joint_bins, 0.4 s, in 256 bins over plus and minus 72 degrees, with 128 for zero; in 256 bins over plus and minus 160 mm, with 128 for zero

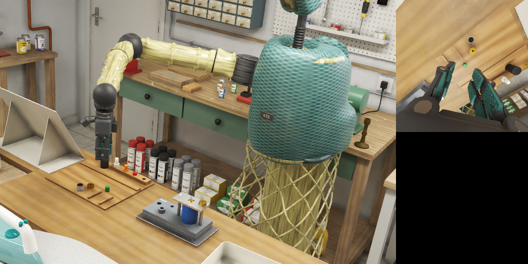R joints 101 53 74 97 -84 -82 -89, 782 -318 182, 0 0 -100, -74 -67 0, 40. Torso joints 692. Camera 1878 1053 1042, -70 -59 -39, -67 74 9

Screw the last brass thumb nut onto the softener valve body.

123 132 127 122 126 132 88 91 130
